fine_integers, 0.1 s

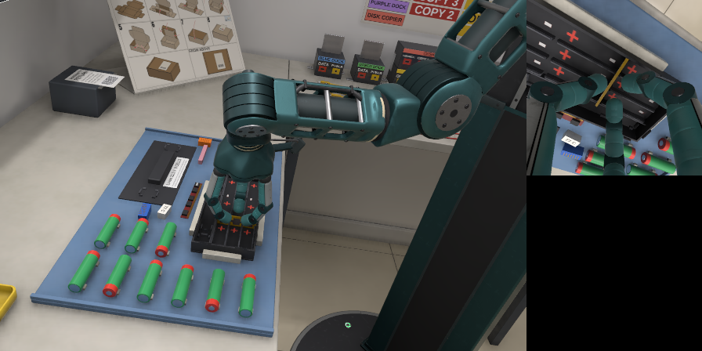R 406 -224 862, -3 -2 -100, 68 74 -3, 19, tips 0 -17 152, 15 9 152, -17 10 153. Base. Camera 769 194 1296, -59 -60 -54, -77 62 14
40559,-22359,86207,-11344,-29100,469,1943,0,-1732,15224,1506,870,15246,-1674,967,15256,0,0,0

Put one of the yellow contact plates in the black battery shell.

38902,-23926,87899,-11345,-29088,473,1899,0,-1734,15181,1550,911,15198,-1574,867,15256,11,0,4
